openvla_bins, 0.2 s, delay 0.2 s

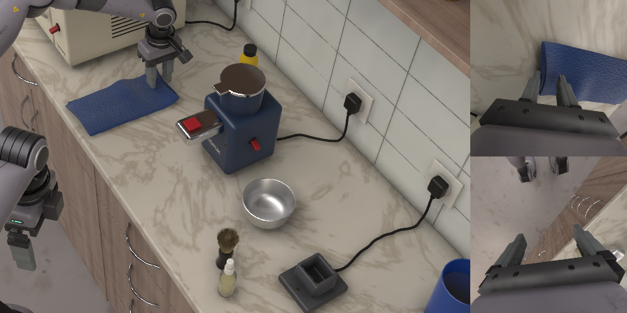R -316 128 1155, -9 65 76, 19 -74 65, 94. L -187 -192 1769, -10 65 75, -82 37 -43, 34. Camera 1277, 9 -65 -76

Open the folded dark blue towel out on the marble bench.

128 128 128 128 128 128 255 121 125 119 126 143 144 93
